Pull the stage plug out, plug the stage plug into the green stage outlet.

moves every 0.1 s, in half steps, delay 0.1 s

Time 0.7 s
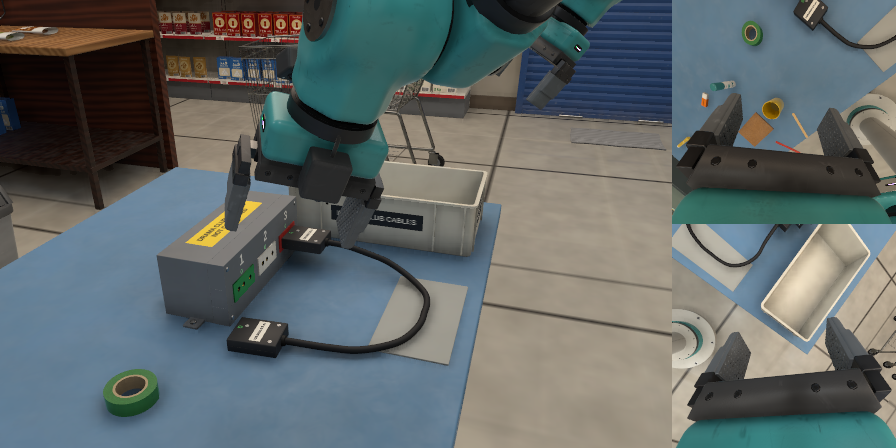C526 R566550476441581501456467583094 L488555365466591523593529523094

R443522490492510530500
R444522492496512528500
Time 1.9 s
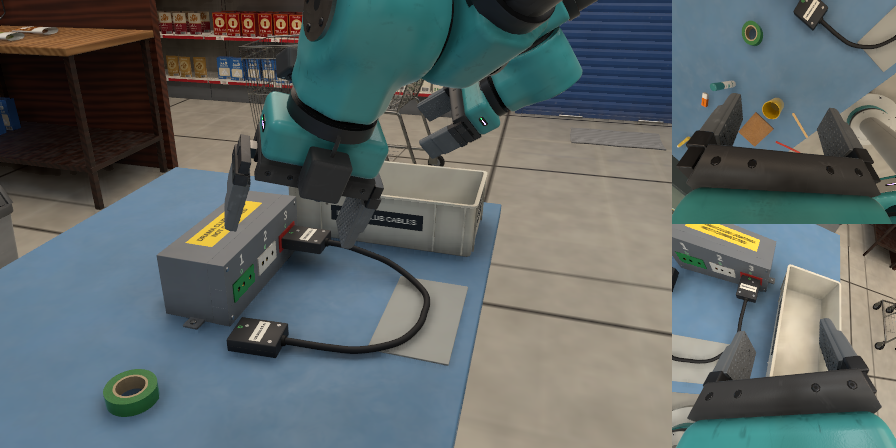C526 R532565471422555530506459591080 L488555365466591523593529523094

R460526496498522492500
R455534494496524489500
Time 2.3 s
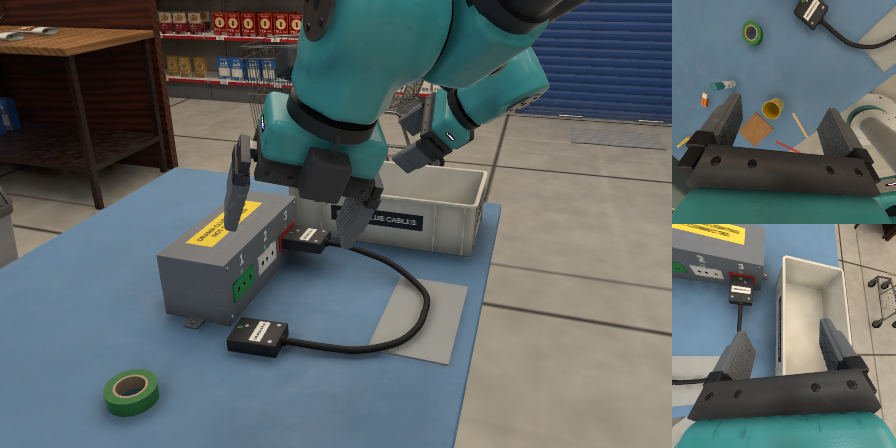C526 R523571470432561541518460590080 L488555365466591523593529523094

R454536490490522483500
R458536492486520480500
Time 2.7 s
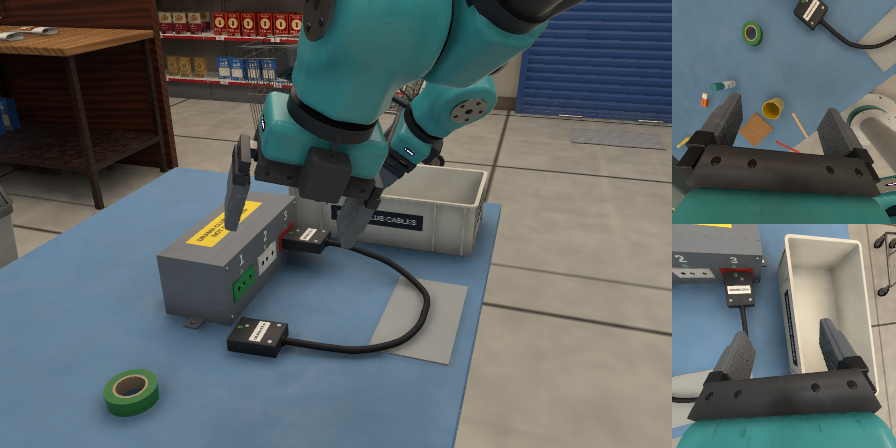C526 R514579468449574545528465589080 L488555365466591523593529523094

R455538487475512482500
R458538488472510484500
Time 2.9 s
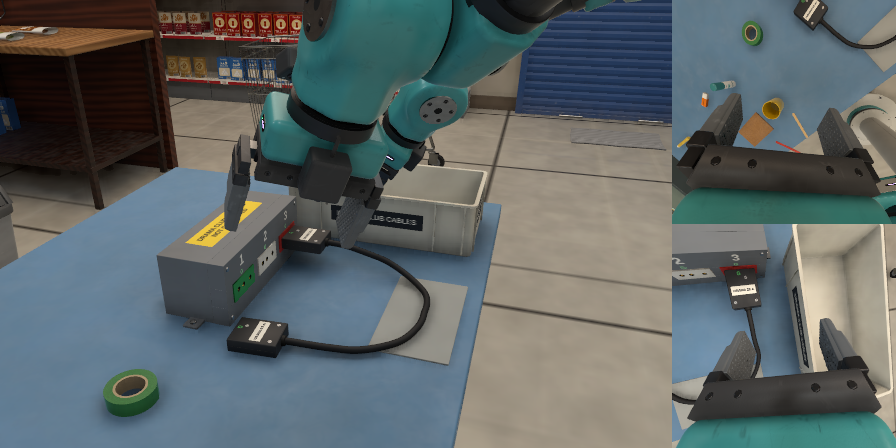C526 R509583467458581541531470590080 L488555365466591523593529523094

R458540488470506485500
R459536485468502489500
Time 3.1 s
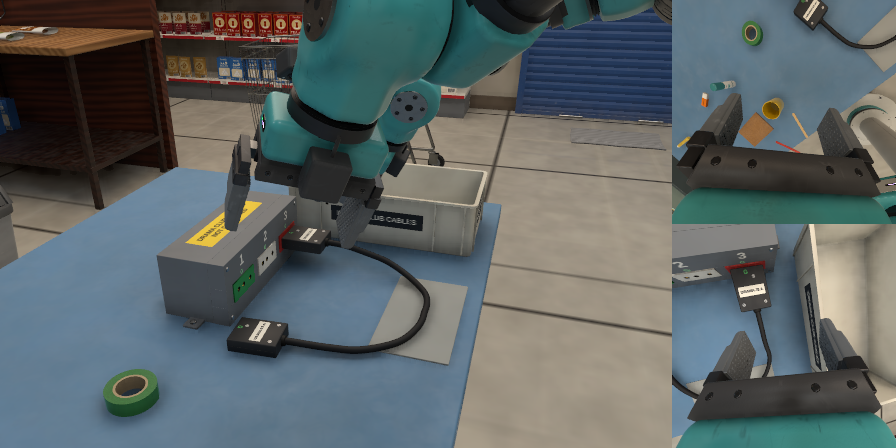C526 R504587466464587533532478592080 L488555365466591523593529523094

R462534488469500491500
R469528491473500493500
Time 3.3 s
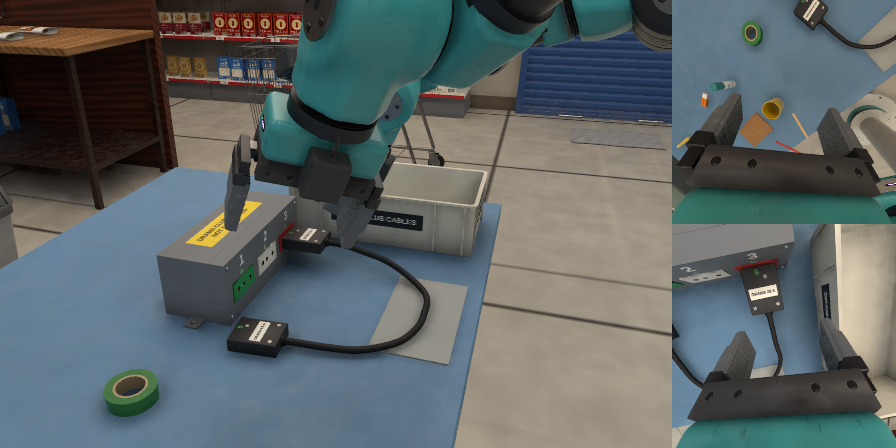C526 R499591464469592522532488594080 L488555365466591523593529523094

R476520491480498498500
R485510495487498501500
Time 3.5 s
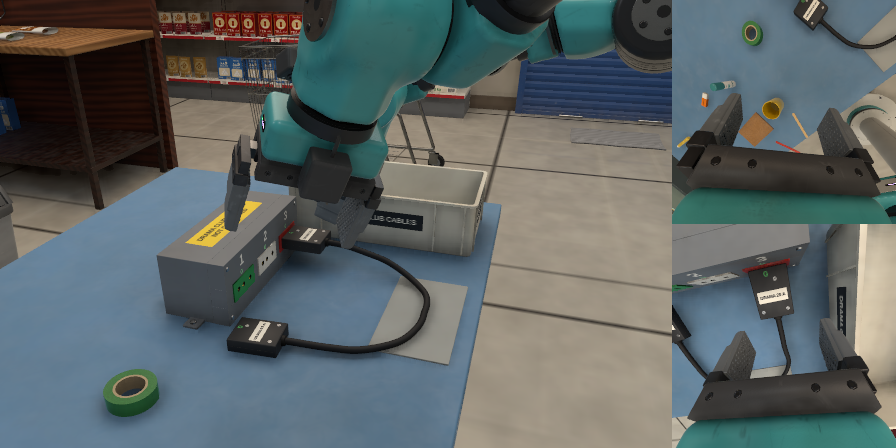C526 R496594463471595513532496595080 L488555365466591523593529523094

R495504499
R500502500
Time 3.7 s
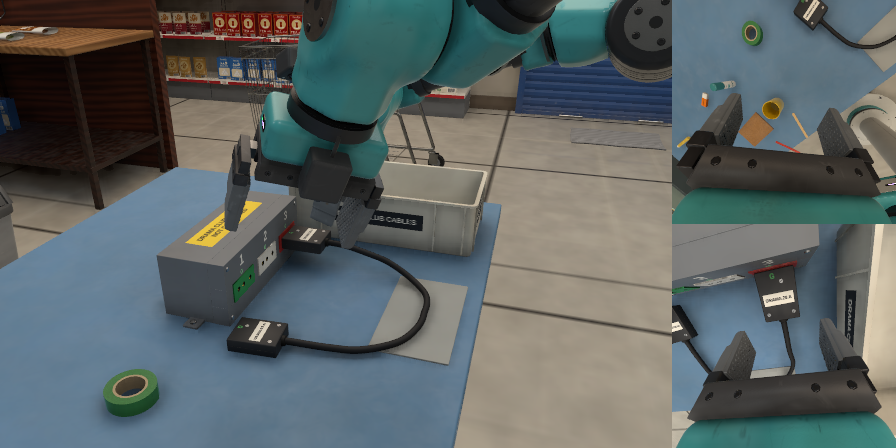C526 R495595463471595509531500595080 L488555365466591523593529523094

hold
hold
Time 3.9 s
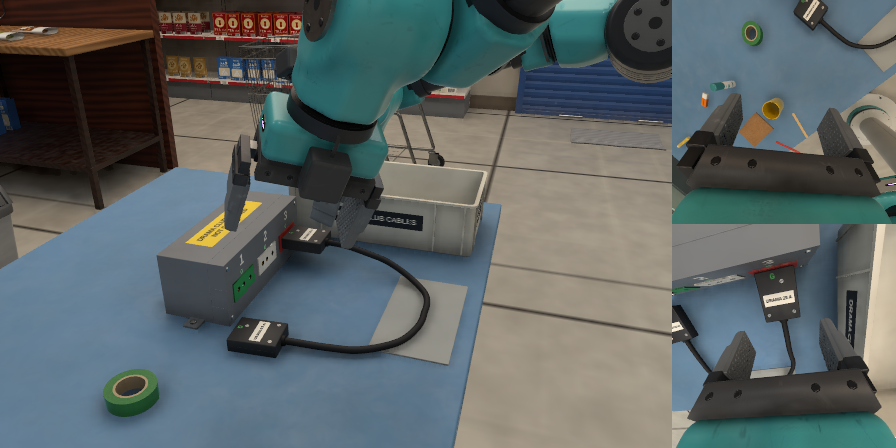C526 R495595462471595509531500595080 L488555365466591523593529523094

R492516502499500498494
R485534502
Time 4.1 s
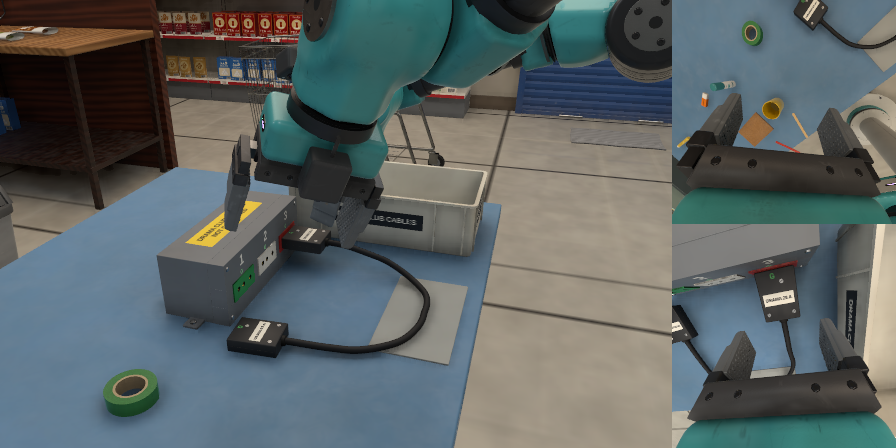C526 R495595463471595509531500595080 L488555365466591523593529523094

R479552503501500497500
R477558504501498497500
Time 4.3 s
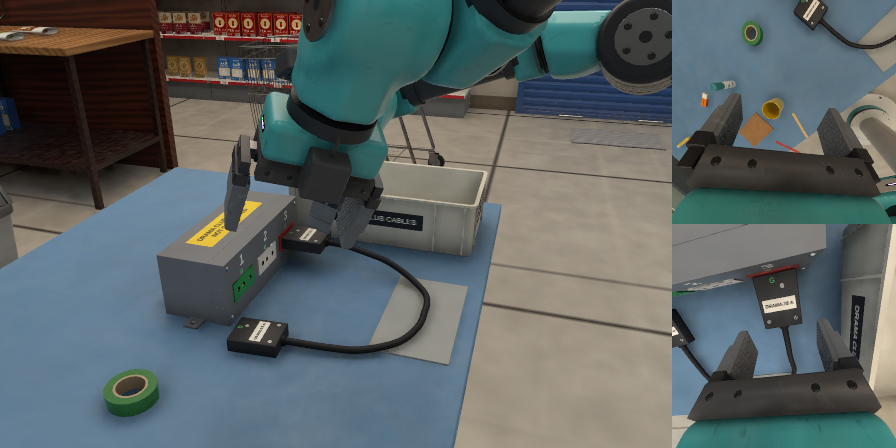C526 R493600463471595509531500595074 L488555365466591523593529523094

R479558503498498497500
R485546502
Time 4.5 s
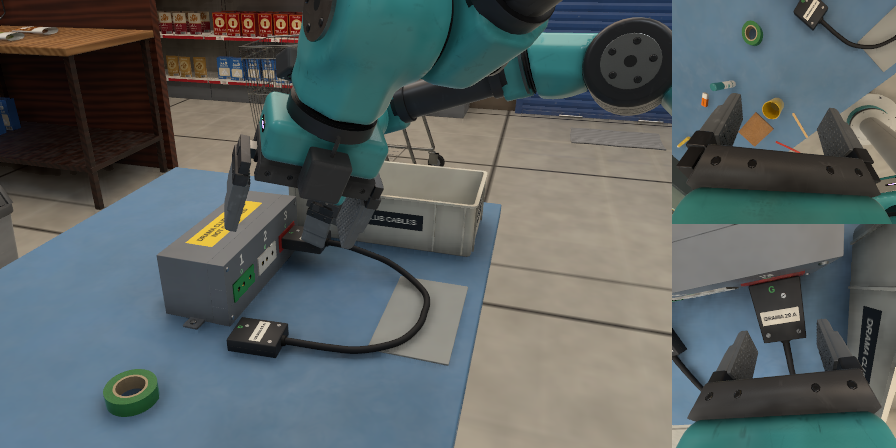C526 R490607463473596509530500595074 L488555365466591523593529523094

R489532502
R494520501502500499500
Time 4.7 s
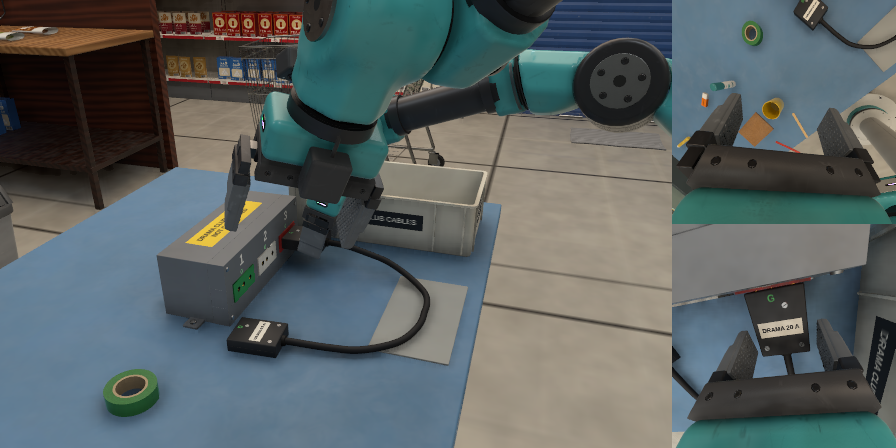C526 R489611464473596508530501595074 L488555365466591523593529523094

R498510501
hold
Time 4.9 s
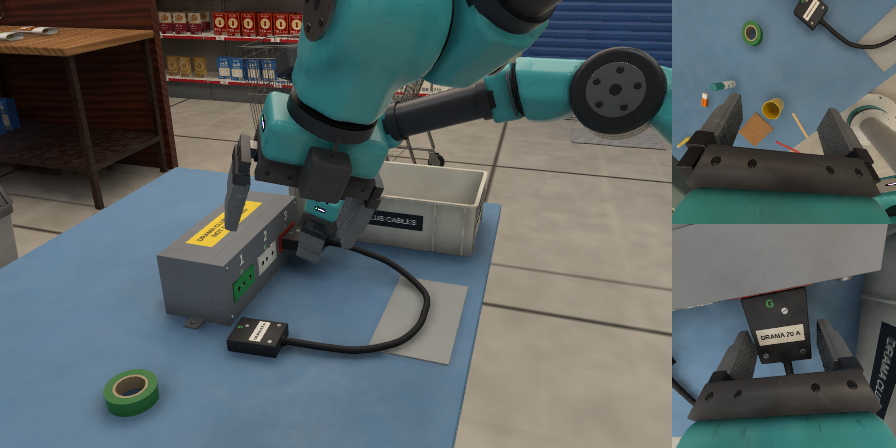C526 R488613464474596508530500595074 L488555365466591523593529523094

hold
R500500500500500500466
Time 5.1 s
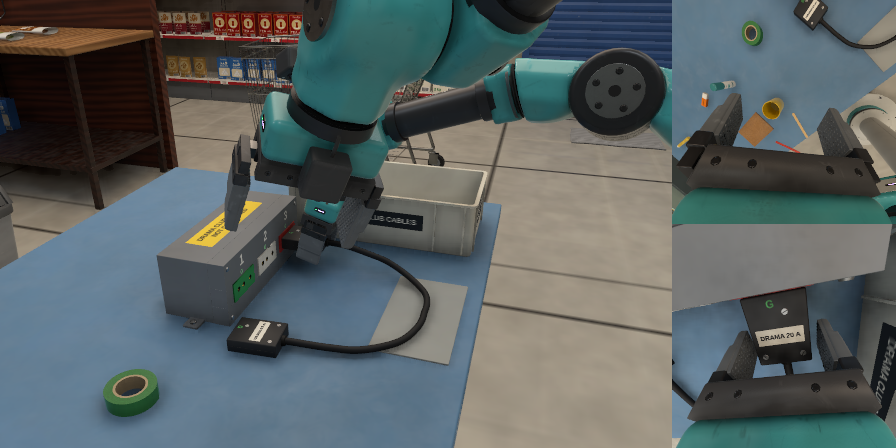C526 R488613464474596509530500595074 L488555365466591523593529523094

hold
hold
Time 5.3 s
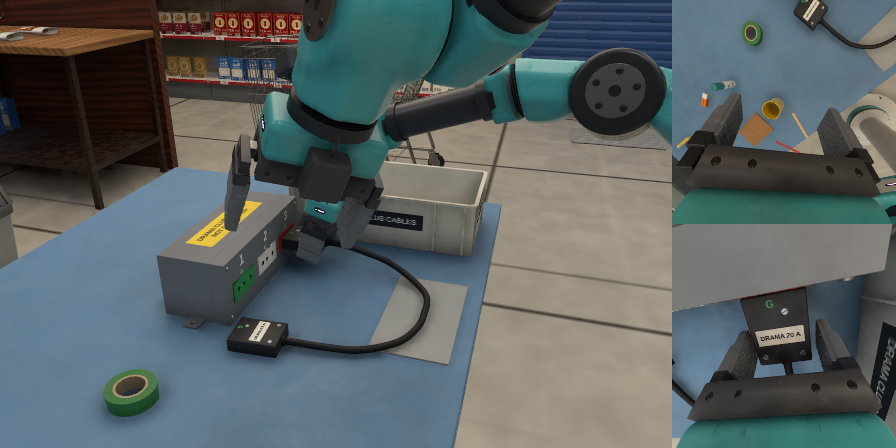C526 R488613464474596509530500595067 L488555365466591523593529523094

hold
hold
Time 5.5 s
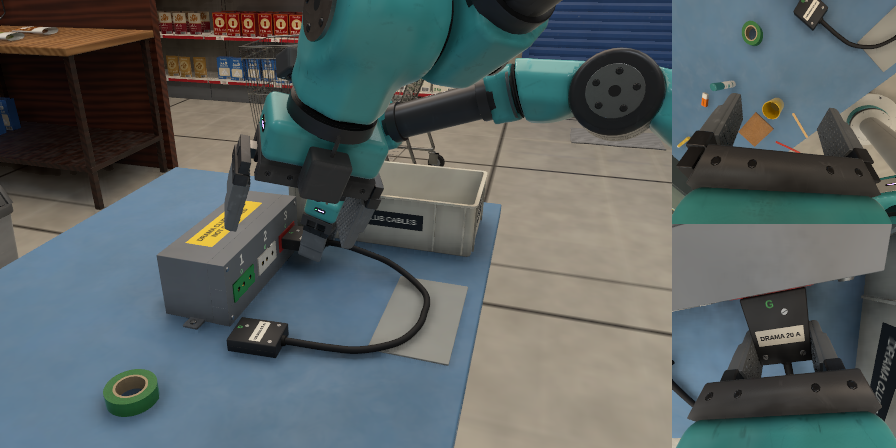C526 R488613464474596509530500595055 L488555365466591523593529523094

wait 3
R508498498499500498500
R518498494
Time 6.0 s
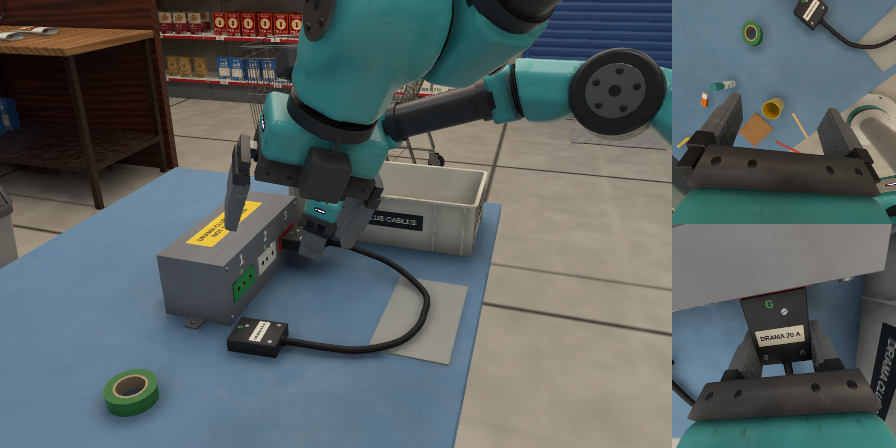C526 R488613464474596509530500595055 L488555365466591523593529523094

R527498491
R537500487500498500500
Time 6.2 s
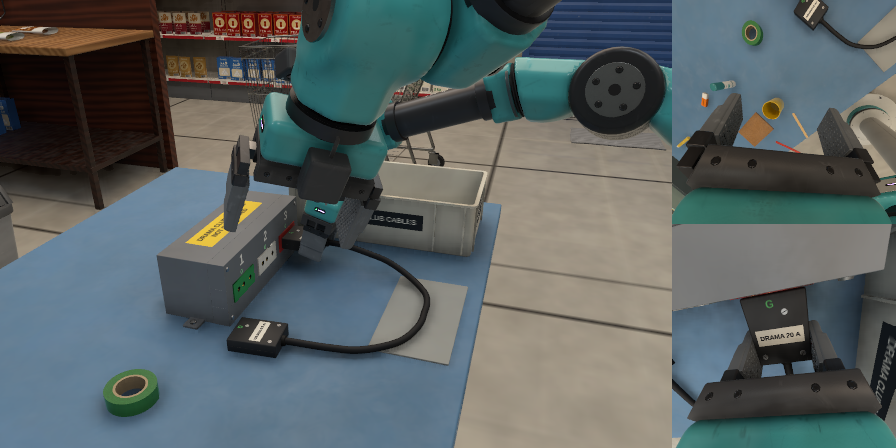C526 R489613464474596509530500595055 L488556365466591523593529523094

R542500484499498498490
R540498485499500498490
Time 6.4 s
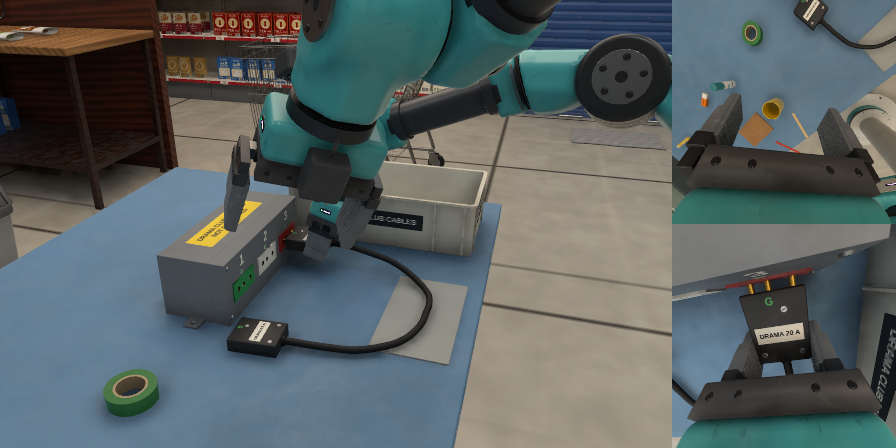C526 R492613463473596509530500595054 L488555366466591523593529523094

R525496483499500498490
R511492475
